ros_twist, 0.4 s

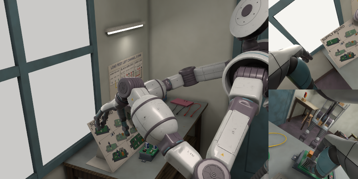R 621 57 84, -10 -1 -100, -99 -8 10, 4, tips 22 41 153, 25 75 154, 9 56 79. L 560 506 342, 0 0 -100, -100 0 0, 119, tips 21 14 152, 30 -130 154, 6 -130 154. Base. Camera -128 1399 905, 51 -80 -32, -85 -53 -3

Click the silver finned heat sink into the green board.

right_twist: {linear: {x: -0.001, y: 0.001, z: -0.002}, angular: {x: 0.00, y: 0.00, z: 0.00}}
right_gripper: {position: 0.000}
right_thumb: {thumb_x: 0.003, thumb_y: 0.000, thumb_z: 0.000}
right_index: {index_x: -0.002, index_y: 0.003, index_z: 0.003}
right_middle: {middle_x: 0.000, middle_y: 0.000, middle_z: 0.000}
left_twist: {linear: {x: 0.000, y: 0.000, z: 0.000}, angular: {x: 0.00, y: 0.00, z: 0.00}}
left_gripper: {position: 0.119}
left_thumb: {thumb_x: 0.000, thumb_y: 0.000, thumb_z: 0.000}
left_index: {index_x: 0.000, index_y: 0.000, index_z: 0.000}
left_middle: {middle_x: 0.000, middle_y: 0.000, middle_z: 0.000}
cmd_vel: {linear: {x: 0.000, y: 0.000}, angular: {z: 0.000}}
